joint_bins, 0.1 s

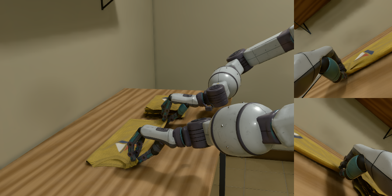R joints 88 34 -95 115 -16 -82 95, 734 0 834, 60 0 -80, 80 1 60, 0, tips 20 46 154, 32 62 155, 6 63 154. L joints 55 75 -56 114 -23 -37 100, 730 418 833, 60 1 -80, -80 0 -60, 0, tips 21 -43 154, 28 -62 155, 7 -62 154. Torso joints 428. Base. Camera 355 1431 1325, 30 -92 -26, -95 -30 -4

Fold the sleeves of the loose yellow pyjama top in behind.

127 128 128 129 127 127 128 0 128 128 128 128 128 128 128 128 128 127 129 128 129 127 127 129 0 128 128 128 128 128 128 128 128 128 128 128 128 128
